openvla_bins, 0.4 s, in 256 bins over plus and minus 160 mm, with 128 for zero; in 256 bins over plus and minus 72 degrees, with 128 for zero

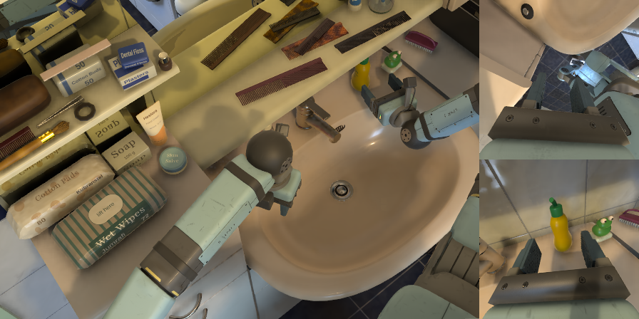R 361 -188 1516, -40 -73 56, 91 -39 14, 69. L 63 77 1108, 8 50 86, 91 31 -27, 44. Camera 1322, -8 -50 -86

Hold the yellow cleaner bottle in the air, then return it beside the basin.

126 124 134 128 128 128 188 128 128 128 128 128 128 119
